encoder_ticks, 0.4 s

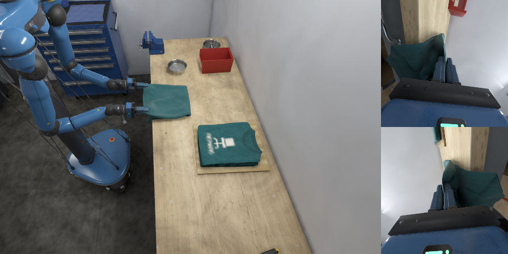R joints -27 -22 107 -81 -28 -6, 491 -125 951, 99 -2 -15, -15 0 -99, 7. L joints -31 -20 105 -82 -29 -5, 496 95 950, 99 -2 -14, 14 0 99, 7. Torso joints 735. Base. Camera 603 -1023 1991, 11 57 -81, 99 -15 3
1746,1799,3265,1124,1733,1984,7,1701,1824,3243,1119,1717,1992,7,735,0,0,2048

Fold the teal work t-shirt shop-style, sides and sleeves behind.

1767,1808,3360,1442,1689,1658,5,1722,1833,3339,1429,1673,1672,6,735,0,0,2048
